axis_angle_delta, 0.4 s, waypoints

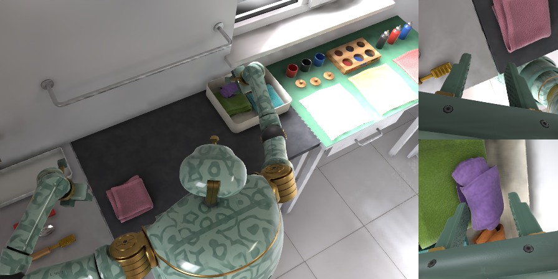R 676 -477 86, 50 5 -86, 86 1 51, 52. L 391 302 207, 14 -27 -95, -54 -83 15, 45. Base. Camera -289 285 1451, 46 -32 -83, -49 -87 6

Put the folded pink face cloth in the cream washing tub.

right position: -2.1 0.2 3.4; rotation: 0.00 0.89 0.45 0.7
left position: 0.0 0.0 0.0
base: 0.0 0.0 0.0
